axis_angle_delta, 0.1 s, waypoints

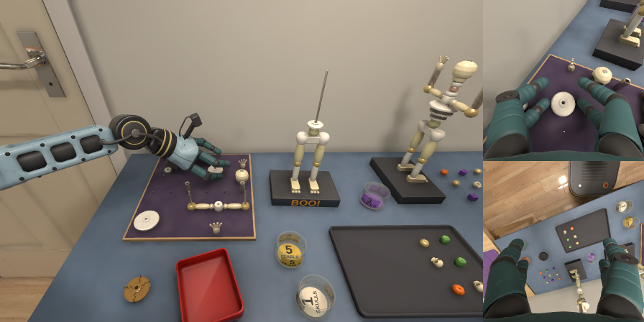R 381 -280 298, 0 0 -100, 0 100 0, 112, tips 19 -66 131, 19 66 131, -19 66 131, -19 -66 131. L 558 249 36, 56 -55 -62, -70 -71 0, 42, tips 19 29 131, 19 -29 131, -19 -30 131, -19 31 131. Base. Head 20 37. Camera 134 30 402, 75 27 -61, 34 -94 0

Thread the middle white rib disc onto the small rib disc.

right position: 0.0 0.0 0.0; index: 0.0 0.0 0.0; middle: 0.0 0.0 0.0; ring: 0.0 0.0 0.0
left position: 0.0 0.0 0.0; rotation: -0.91 -0.37 -0.18 0.4; gripper: 3.7; thumb: 0.0 -0.3 0.0; index: 0.0 0.3 0.0; middle: 0.0 0.3 0.0; ring: 0.0 -0.4 0.0
base: 0.0 0.0 0.0
head: -1.0 0.2
